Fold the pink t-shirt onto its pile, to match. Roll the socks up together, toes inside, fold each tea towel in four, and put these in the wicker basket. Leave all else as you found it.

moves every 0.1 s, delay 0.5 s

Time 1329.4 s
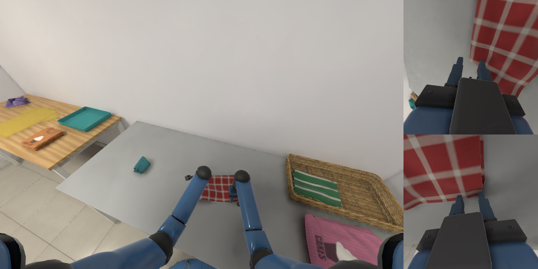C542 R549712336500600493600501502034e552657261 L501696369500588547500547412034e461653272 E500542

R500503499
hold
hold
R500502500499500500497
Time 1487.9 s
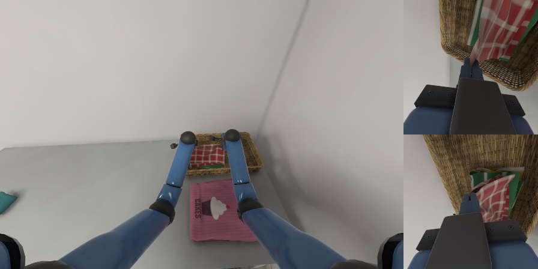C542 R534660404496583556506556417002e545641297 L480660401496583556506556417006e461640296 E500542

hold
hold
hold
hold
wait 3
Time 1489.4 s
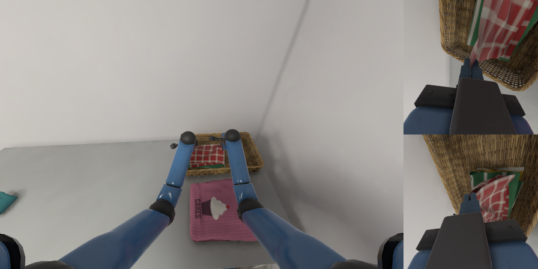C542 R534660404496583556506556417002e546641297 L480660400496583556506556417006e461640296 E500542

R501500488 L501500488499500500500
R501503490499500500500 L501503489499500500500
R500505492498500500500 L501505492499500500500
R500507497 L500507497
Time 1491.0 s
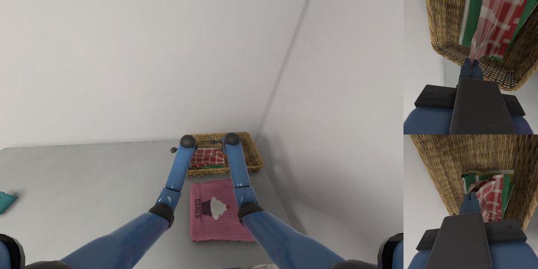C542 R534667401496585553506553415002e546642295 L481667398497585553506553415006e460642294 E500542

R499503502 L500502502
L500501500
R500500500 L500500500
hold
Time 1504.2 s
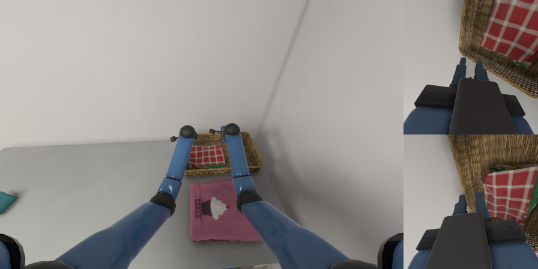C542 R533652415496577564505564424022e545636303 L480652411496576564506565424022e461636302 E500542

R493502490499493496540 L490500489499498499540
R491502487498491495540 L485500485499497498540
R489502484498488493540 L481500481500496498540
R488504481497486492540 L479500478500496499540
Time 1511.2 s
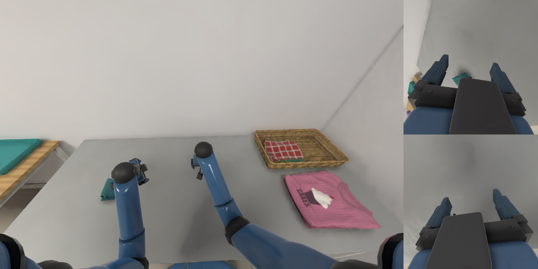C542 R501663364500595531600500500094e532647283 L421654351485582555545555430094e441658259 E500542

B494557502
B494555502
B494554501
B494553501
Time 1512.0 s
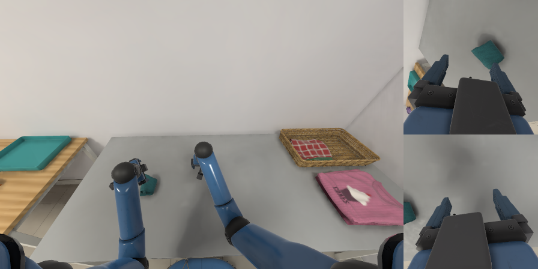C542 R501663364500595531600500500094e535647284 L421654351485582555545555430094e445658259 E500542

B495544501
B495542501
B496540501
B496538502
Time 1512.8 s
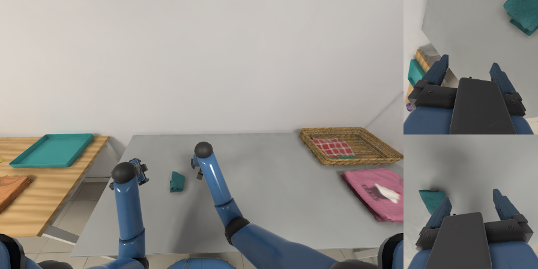C542 R501663364500595531600500500094e534647284 L421654351485582555545555430094e444658259 E500542

B498525500
B498522501
B498519501
B498516500
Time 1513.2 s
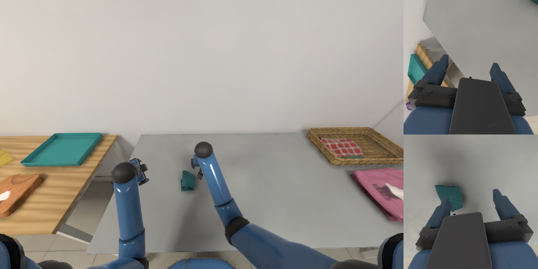C542 R501663364501595531600500500094e532647284 L421654351485582555545555430094e442658259 E500542

B498514500
B499511501
B499507500
B500504500
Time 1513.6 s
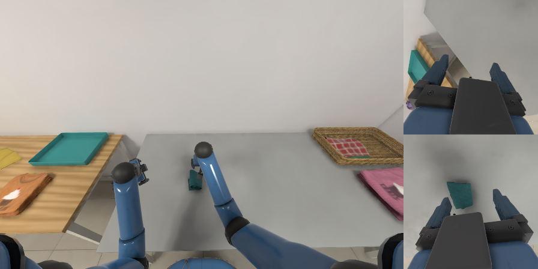C542 R501663364501595531600500500094e533647283 L421654351485582555545555430094e443658259 E500542

hold
hold
hold
hold
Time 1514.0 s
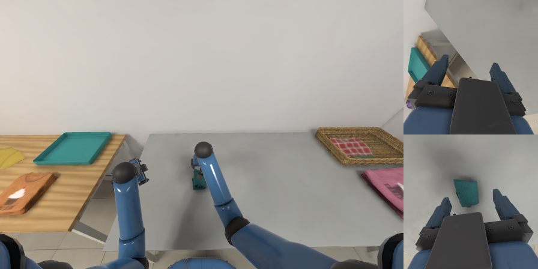C542 R501663364501595531600500500094e533647284 L422654351485582555545555430094e442658259 E500542

hold
R499503498
R498506496
R496511493499500500500
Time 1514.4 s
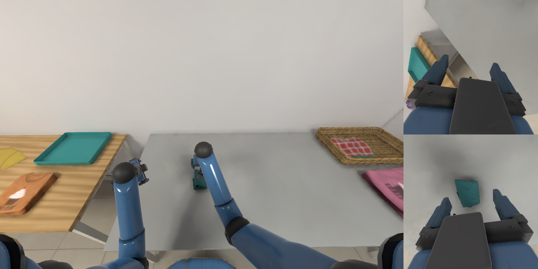C542 R501663364500595531600500500094e532647283 L421654351485582555545555430094e441658259 E500542

R495515491
R495520490498500500500
R495524491
R495526493498499501500
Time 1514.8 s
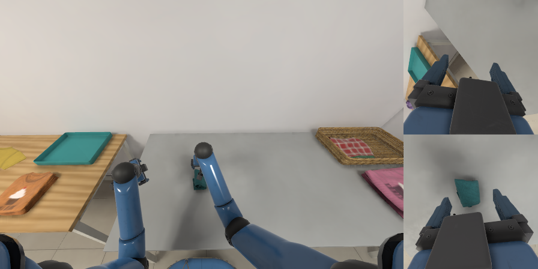C542 R500665363500595531600500499094e532647282 L421654351485582555545555430094e442658259 E500542

R496526495498499501500
R498524497498500500500
R499520499
R499514500
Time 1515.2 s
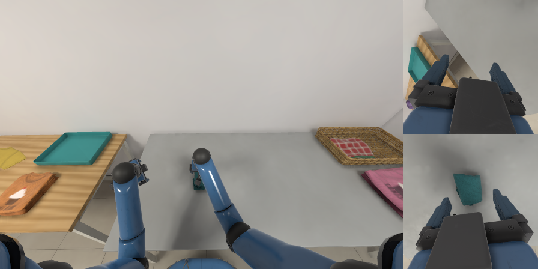C542 R498674359500596529600500500094e533650278 L421654351485582555545555430094e442658259 E500542

R499509500
R500504499
hold
R500500500
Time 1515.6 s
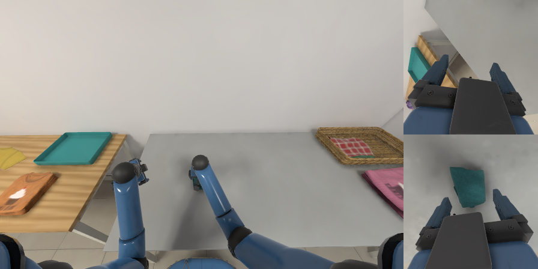C542 R497683358500596526600500500094e534651276 L421654351485582555545555430094e441658259 E500542

R500500500499500500500
hold
hold
R500502500
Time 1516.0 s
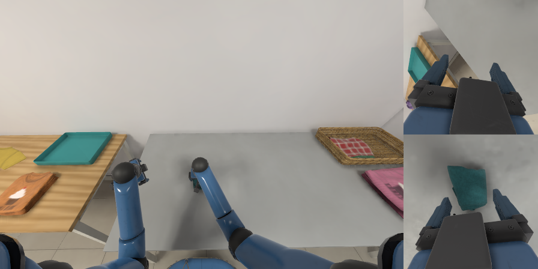C542 R497686358500596527600500500094e534651275 L421654351485582555545555430094e442658259 E500542

R500505500
R500508500
R500511501
R500514501
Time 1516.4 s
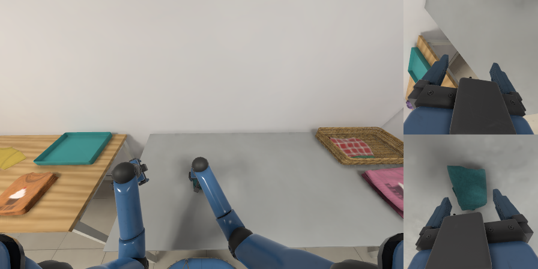C542 R497686358500597526600500500094e534651275 L421654351485582555545555430094e442658259 E500542

R500516501
R500514501
R500512501
R500509501
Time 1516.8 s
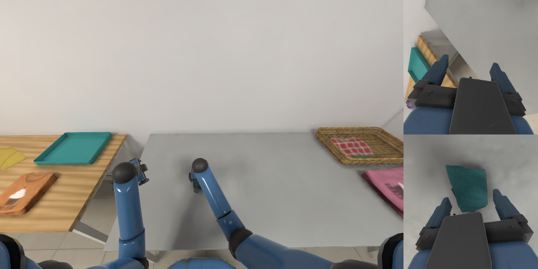C542 R497690358500597526600500500094e535651275 L421654351485582555545555430094e442658259 E500542

R500506500
hold
hold
hold
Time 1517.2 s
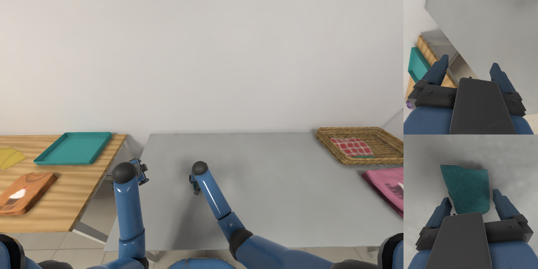C542 R497696358500597526600500500094e535652274 L421654351485582555545555430094e442658259 E500542

R500500500501500500497
hold
hold
hold
hold
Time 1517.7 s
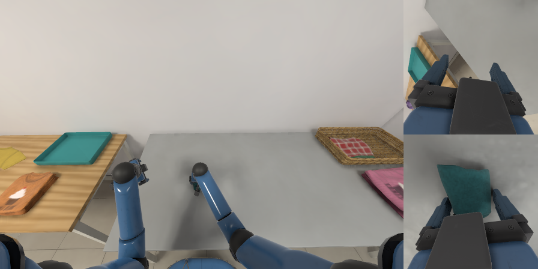C542 R497697359500597526600500500094e535652274 L421654351485582555545555430094e442658259 E500542

R500499500499500500497
hold
R500500500500500500497
hold
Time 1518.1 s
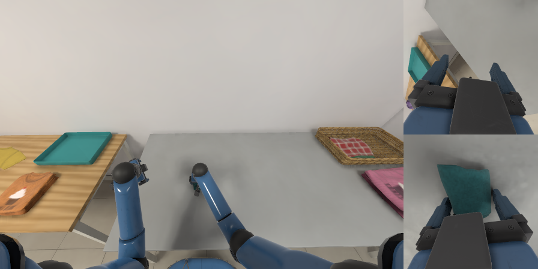C542 R497697359500596527600500500091e535652274 L421654351485582555545555430094e442658259 E500542

R500500500500500500497
hold
R500499500500500500497
hold
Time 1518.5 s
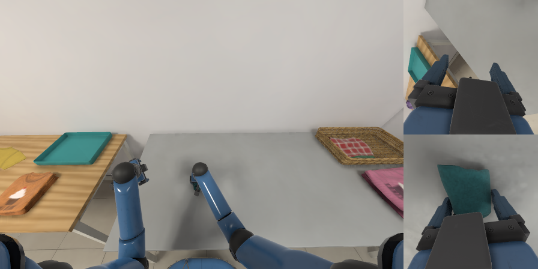C542 R497697359500597526600500500085e535652274 L421654351485582555545555430094e442658259 E500542

R500500499500500500497
hold
R500500500500500500497
hold
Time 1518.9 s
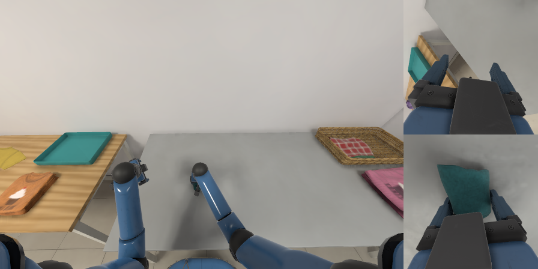C542 R497697359500597526600500500079e535652274 L421654351485582555545555430094e442658259 E500542

R500499500500500500497
hold
R500500500500500500497
hold
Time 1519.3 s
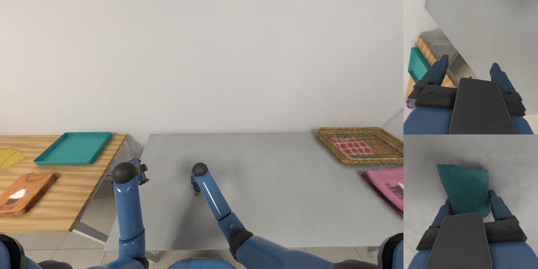C542 R497697359500597526600500500073e535652274 L421654351485582555545555430094e442658259 E500542

R500500500500500500497
hold
R500500500500500500497
hold
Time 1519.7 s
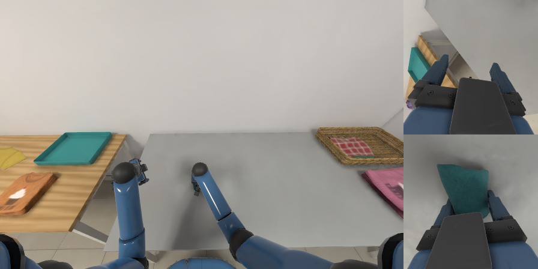C542 R497697359500597526600500500067e535652274 L421654351485582555545555430094e442658259 E500542

R500500500500500501497
hold
R501500499500500500497
hold
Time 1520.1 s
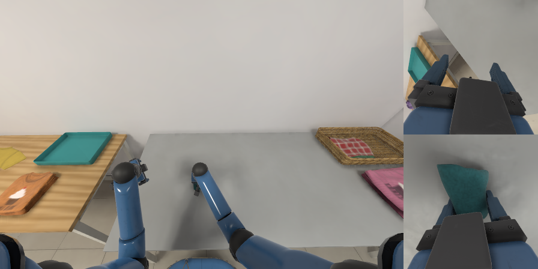C542 R497697359500597526600500500062e535652274 L421654351485582555545555430094e442658259 E500542

R500500500500500500497
hold
R500500500500500500497
hold
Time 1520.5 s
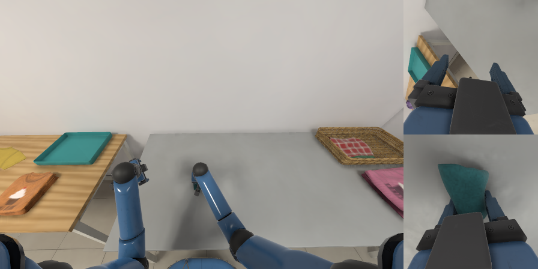C542 R497697359499597526600501500056e535652274 L421654351485582555545555430094e442658259 E500542

R500500500500500500497
hold
R500500500500500500497
hold
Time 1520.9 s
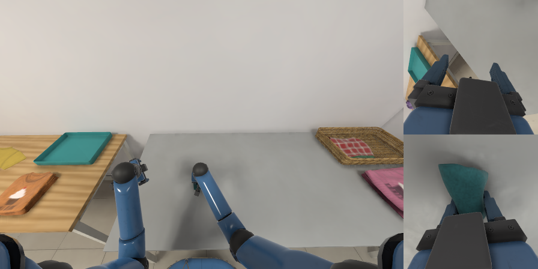C542 R497697359499597526600501500051e535652274 L421654351485582555545555430094e442658259 E500542

R500500500500500500497
hold
R500500500500500500497
hold
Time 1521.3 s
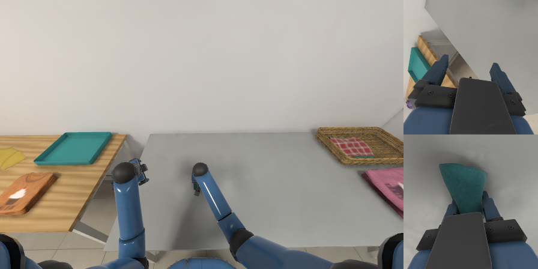C542 R497697359499597526600501500046e535652274 L421654351485582555545555430094e442658259 E500542

R500500500500500500497
hold
R500500500500500500497
hold
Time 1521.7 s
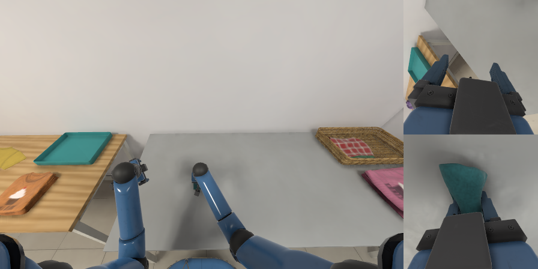C542 R497697359500597526600500500040e535652274 L421654351485582555545555430094e442658259 E500542

R500500500500500500497
hold
R500500500500500500497
hold
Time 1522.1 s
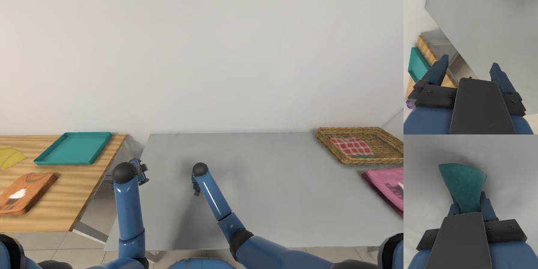C542 R497697359500597526600500500036e535652274 L421654351485582555545555430094e442658259 E500542

R500500500500500500497
hold
R500500500500500500497
hold
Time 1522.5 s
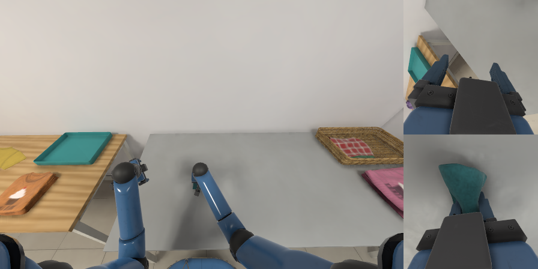C542 R497697359500597526600500500031e535652274 L421654351485582555545555430094e442658259 E500542

R500500500500500500497
hold
hold
R499501500
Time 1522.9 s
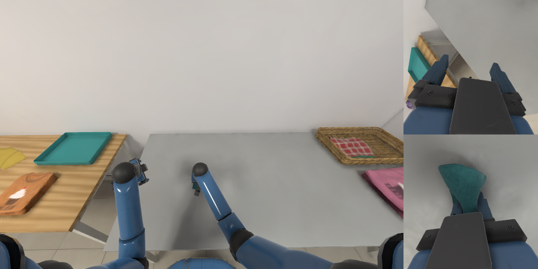C542 R497697359500597526600500500028e535652274 L421654351485582555545555430094e442658259 E500542

hold
hold
hold
hold
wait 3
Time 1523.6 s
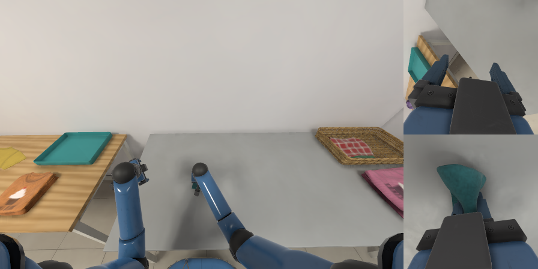C542 R496697359500597526600500500026e535652274 L421654351485582555545555430094e442658259 E500542

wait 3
R500499500
R499496500
R499493500
R499490501500500500497
R500487502
R500485502
R501485502
R501485503
R500485504
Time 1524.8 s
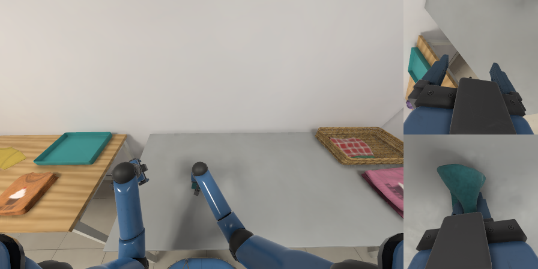C542 R496695359500597526600500500026e535651275 L421654351485582555545555430094e442658259 E500542

R500485504
R501485504500500500497
R503486504
R503486504
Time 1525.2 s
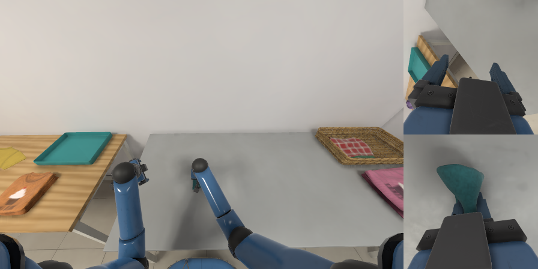C542 R496688360500597526600500500026e534651276 L421654351485582555545555430094e442658259 E500542

R503486505
R504488505
R504491504
R502493503
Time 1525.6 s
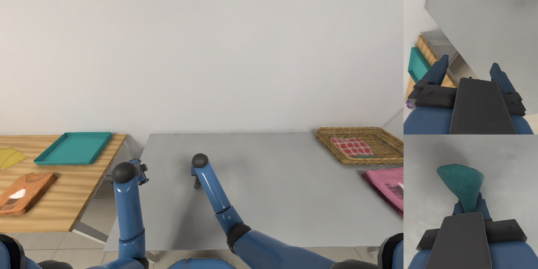C542 R497682362500597526600500500024e533649279 L421654351485582555545555430094e442658259 E500542

R501495502
R501497501
hold
hold
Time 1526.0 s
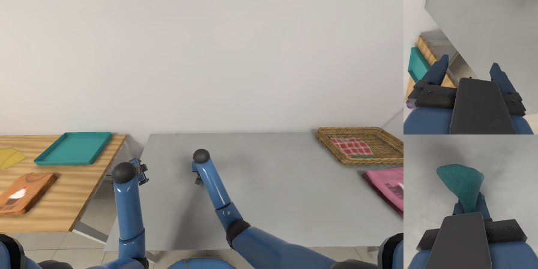C542 R499677364500597526600500500024e533648282 L421654351485582555545555430094e442658259 E500542

hold
hold
hold
hold
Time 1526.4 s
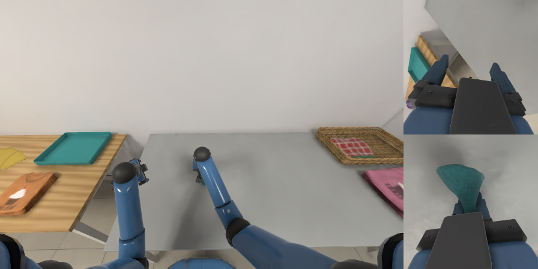C542 R499675364500597526600500500024e533648282 L421654351485582555545555430094e442658259 E500542

hold
hold
hold
hold
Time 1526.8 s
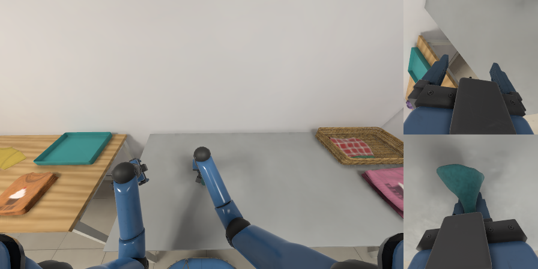C542 R499675364500597526600500500024e533648282 L421654351485582555545555430094e442658259 E500542

hold
hold
hold
hold
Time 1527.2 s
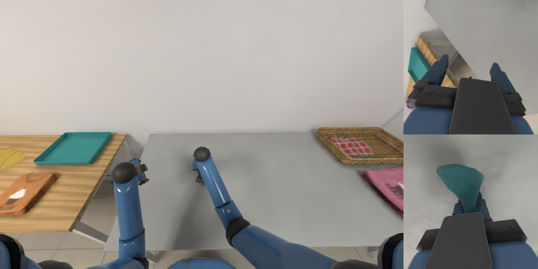C542 R499676364500597526600500500024e533648282 L421654351485582555545555430094e442658259 E500542

hold
R502497502
R504494504
R507490507501500500500
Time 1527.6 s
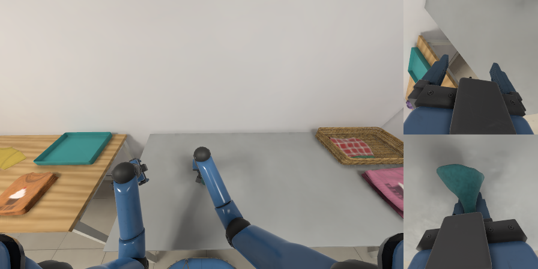C542 R499676364500597526600500500024e533648282 L421654351485582555545555430094e442658259 E500542

R511486509
R514482512502500500500
R516480515502500500500
R517481516502500500500
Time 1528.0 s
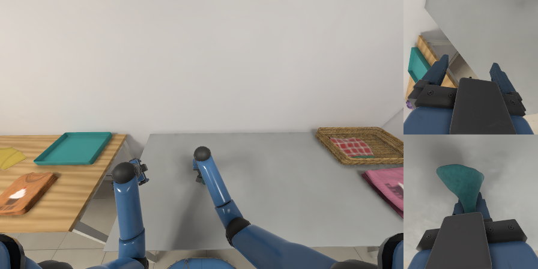C542 R500674365500597526600500500024e533647283 L421654351485582555545555430094e442658259 E500542

R518482515502500500500
R519483515502500500500
R520485515502500500500
R521486516502500500500
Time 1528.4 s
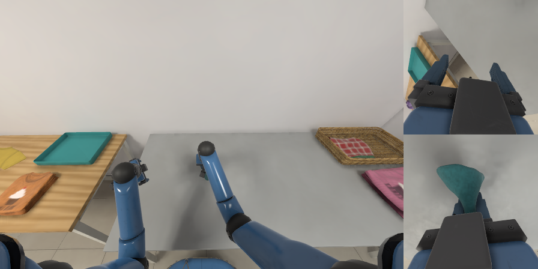C542 R505667370500596528600500500024e534645287 L421654351485582555545555430094e442658259 E500542

R522488517
R522489517501500500500
R523490516
R524490516
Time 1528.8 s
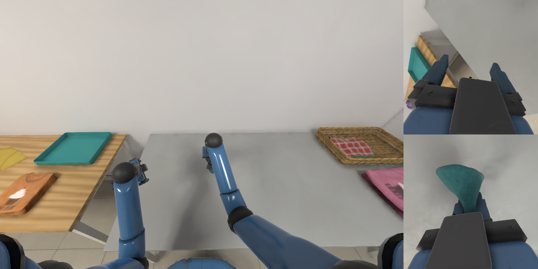C542 R514660377499595531600501500024e536643292 L421654351485582555545555430094e442658259 E500542

R524490516
R523491515501501499500
R524492515
R524492515
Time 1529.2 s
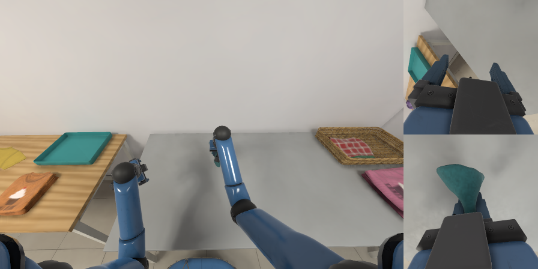C542 R524655384499595532600501500024e540640298 L421654351485582555545555430094e442658259 E500542

R524493515
R525493515
R526494515501500500500
R525494514
